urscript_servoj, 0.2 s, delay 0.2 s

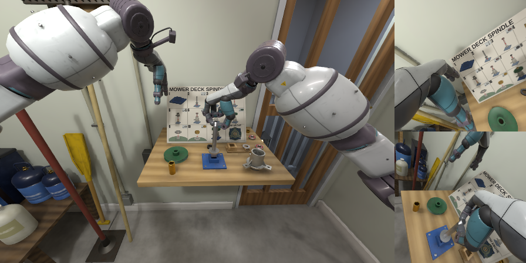R joints 109 42 -45 115 -107 90 -157, 712 -94 166, 4 3 -100, 77 63 5, 2, tips 24 42 133, 27 72 136, 8 56 78. L joints 132 36 -65 96 66 -98 52, 824 120 258, 0 0 -100, -100 0 0, 119, tips 22 14 152, 30 -130 154, 6 -130 154. Torso joints 283. Camera 268 -4 381, 88 -4 -47, -5 -100 0
servoj([1.8988, 0.7263, -0.7796, 2.0050, -1.8617, 1.5677, -2.7334]) # right
rq_move(251) # right
set_thumb([0.024, 0.042, 0.133]) # right
set_index([0.027, 0.072, 0.136]) # right
set_middle([0.008, 0.056, 0.078]) # right
servoj([2.3046, 0.6351, -1.1287, 1.6723, 1.1527, -1.7039, 0.9130]) # left
rq_move(0) # left
set_thumb([0.022, 0.014, 0.152]) # left
set_index([0.030, -0.130, 0.154]) # left
set_middle([0.006, -0.130, 0.154]) # left
set_torso([0.283])

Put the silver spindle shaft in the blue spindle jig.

servoj([1.8802, 0.7337, -0.7837, 2.0152, -1.8729, 1.5541, -2.7339]) # right
rq_move(255) # right
set_thumb([0.026, 0.055, 0.127]) # right
set_index([0.030, 0.059, 0.129]) # right
set_middle([0.009, 0.055, 0.079]) # right
